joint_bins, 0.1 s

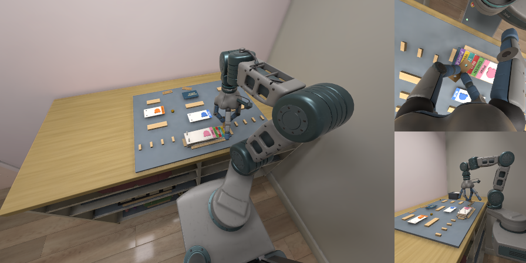R joints 42 -51 -19 123 17 82 -75, 389 -113 1059, -10 -6 -99, 38 92 -9, 7, tips 0 -12 158, 112 0 148, 0 14 158, -112 0 148. Torso joints 581. Base. Head -17 53. Camera 11 142 1544, 57 -17 -80, -29 -96 0

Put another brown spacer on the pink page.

114 135 125 130 102 129 149 0 128 128 128 128 128 128 128 128 128 128 128 128 128 128 128 128 128 128
